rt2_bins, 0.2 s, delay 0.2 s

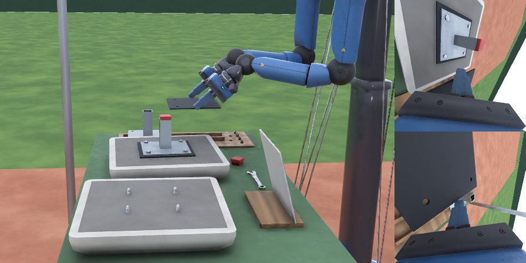R 549 -113 206, 76 -3 -65, 65 0 76, 0. L 550 96 207, 76 1 -65, 65 -1 76, 0. Base. Camera 765 1940 587, -11 -96 -25, -99 11 1

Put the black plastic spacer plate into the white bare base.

0 137 164 134 128 128 128 254 138 164 134 128 128 128 255 128 128 128
